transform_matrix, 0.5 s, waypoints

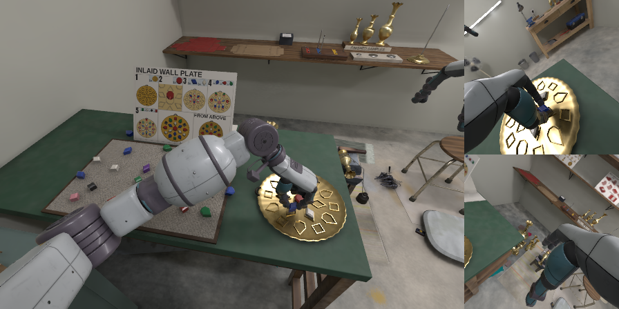R 643 -613 1140, 0 0 -100, 100 0 0, 119, tips 21 -13 152, 30 130 154, 6 130 155. L 557 -230 900, -1 -5 -100, 29 96 -5, 6, tips 21 -40 153, 24 -76 154, 9 -55 78. Base. Camera 206 -9 1433, 74 -8 -67, -11 -99 0
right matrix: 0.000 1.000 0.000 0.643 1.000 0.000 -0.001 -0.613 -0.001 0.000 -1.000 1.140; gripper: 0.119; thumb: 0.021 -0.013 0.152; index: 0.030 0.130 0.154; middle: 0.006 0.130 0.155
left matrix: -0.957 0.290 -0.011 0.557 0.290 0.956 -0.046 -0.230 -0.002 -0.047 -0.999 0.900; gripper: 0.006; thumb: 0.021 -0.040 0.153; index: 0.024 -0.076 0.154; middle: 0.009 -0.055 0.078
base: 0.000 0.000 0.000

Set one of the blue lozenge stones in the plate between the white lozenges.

right matrix: 0.000 1.000 0.000 0.643 1.000 0.000 -0.002 -0.613 -0.002 0.000 -1.000 1.140
left matrix: -0.957 0.290 -0.001 0.557 0.289 0.957 -0.030 -0.230 -0.008 -0.029 -1.000 0.896; gripper: 0.000; thumb: 0.023 -0.051 0.150; index: 0.025 -0.065 0.151; middle: 0.009 -0.056 0.078
